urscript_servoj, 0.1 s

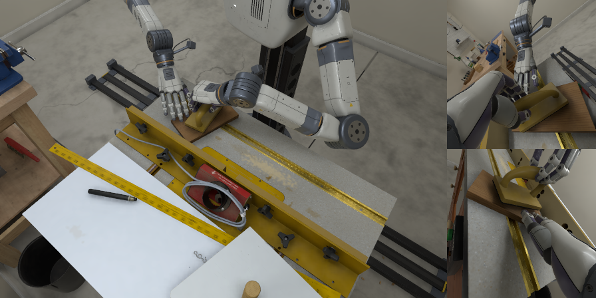R joints 55 53 -86 125 -136 37 -161, 409 -55 -16, 9 16 -98, 46 87 19, 30, tips 56 104 74, 27 144 97, 4 153 102, -18 145 97, -39 119 90. L joints 31 45 -32 126 83 -73 -24, 409 91 96, 2 -21 -98, -18 96 -21, 21, tips 15 -28 124, 21 -64 126, 4 -64 125, -12 -62 122, -28 -60 109. Torso joints 720. Base. Camera 835 590 846, -39 -39 -83, -71 71 1
servoj([0.9635, 0.9237, -1.4994, 2.1894, -2.3659, 0.6382, -2.8035]) # right
rq_move(176) # right
set_thumb([0.056, 0.104, 0.074]) # right
set_index([0.027, 0.144, 0.097]) # right
set_middle([0.004, 0.153, 0.102]) # right
set_ring([-0.018, 0.145, 0.097]) # right
set_little([-0.039, 0.119, 0.090]) # right
servoj([0.5480, 0.7783, -0.5543, 2.1936, 1.4476, -1.2671, -0.4167]) # left
rq_move(198) # left
set_thumb([0.015, -0.028, 0.124]) # left
set_index([0.021, -0.064, 0.126]) # left
set_middle([0.004, -0.064, 0.125]) # left
set_ring([-0.012, -0.062, 0.122]) # left
set_little([-0.028, -0.060, 0.109]) # left
set_torso([0.720])
set_base([0.000, 0.000, 0.0000])

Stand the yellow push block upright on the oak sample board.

servoj([0.9743, 0.9143, -1.5089, 2.1816, -2.3468, 0.6676, -2.8069]) # right
rq_move(216) # right
set_middle([0.005, 0.140, 0.114]) # right
set_little([-0.040, 0.123, 0.085]) # right
servoj([0.5425, 0.7789, -0.5510, 2.1917, 1.4513, -1.2615, -0.4222]) # left
rq_move(238) # left
set_thumb([0.016, -0.050, 0.117]) # left
set_index([0.020, -0.051, 0.122]) # left
set_middle([0.004, -0.059, 0.123]) # left
set_ring([-0.012, -0.058, 0.121]) # left
set_little([-0.028, -0.061, 0.109]) # left
set_base([0.000, 0.000, -0.0001])
